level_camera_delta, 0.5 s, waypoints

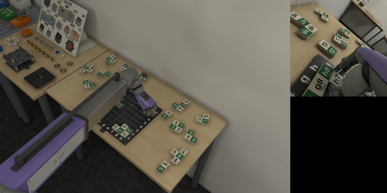R 44 1082 867, 3 100 0, 73 -2 -68, 25, tips 16 26 122, 24 66 123, 6 66 123, -8 28 64, -17 31 56. Base. Camera 1907, 2 74 67, 100 -2 0

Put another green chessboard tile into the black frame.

R500502499500496500502t500499500i500501500m500501500r500501500l499500500
